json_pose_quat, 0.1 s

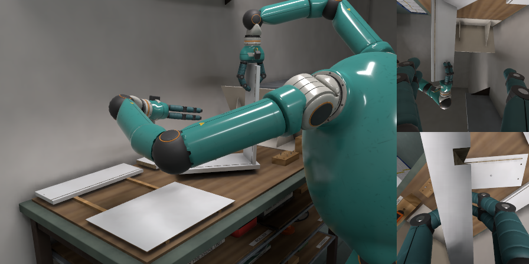R 448 -60 325, 1 1 -100, 55 83 2, 5, tips 0 -10 144, 12 12 146, -12 12 146. L 501 238 269, 11 -97 -20, 99 11 0, 126, tips 0 75 145, 12 -74 146, -12 -74 146. Base. Camera -387 979 480, 71 -66 -24, -68 -73 -3
{"right": {"position": [0.448, -0.060, 0.325], "rotation": [0.005, 0.288, 0.958, 0.007], "gripper": 0.005, "thumb": [0.000, -0.010, 0.144], "index": [0.012, 0.012, 0.146], "middle": [-0.012, 0.012, 0.146]}, "left": {"position": [0.501, 0.238, 0.269], "rotation": [0.472, 0.518, 0.575, -0.421], "gripper": 0.126, "thumb": [0.000, 0.075, 0.145], "index": [0.012, -0.074, 0.146], "middle": [-0.012, -0.074, 0.146]}, "base": [0.000, 0.000, 0.000]}

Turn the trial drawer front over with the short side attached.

{"right": {"position": [0.426, -0.037, 0.326], "rotation": [0.001, 0.396, 0.918, -0.001], "gripper": 0.000, "thumb": [0.000, 0.019, 0.125], "index": [0.012, -0.014, 0.133], "middle": [-0.012, -0.014, 0.133]}, "left": {"position": [0.500, 0.270, 0.275], "rotation": [0.471, 0.515, 0.576, -0.424], "thumb": [0.000, 0.076, 0.146]}}
